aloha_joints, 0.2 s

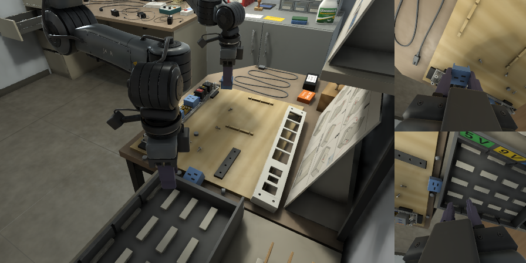R joints -5 3 4 97 67 -94 -101, 349 -361 124, 0 0 -100, 50 -87 0, 31. L joints -19 12 -36 109 29 -85 29, 253 119 99, 1 1 -100, 36 -93 0, 39. Torso joints 647. Base. Camera 594 -638 531, -41 66 -63, 86 51 -3
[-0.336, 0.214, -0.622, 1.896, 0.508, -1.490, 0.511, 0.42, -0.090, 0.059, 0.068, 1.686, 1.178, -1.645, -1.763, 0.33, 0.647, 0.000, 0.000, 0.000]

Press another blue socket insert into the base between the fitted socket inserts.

[-0.315, 0.248, -0.702, 1.900, 0.398, -1.501, 0.400, 0.31, -0.089, 0.059, 0.068, 1.686, 1.178, -1.645, -1.764, 0.33, 0.647, 0.000, 0.000, 0.000]
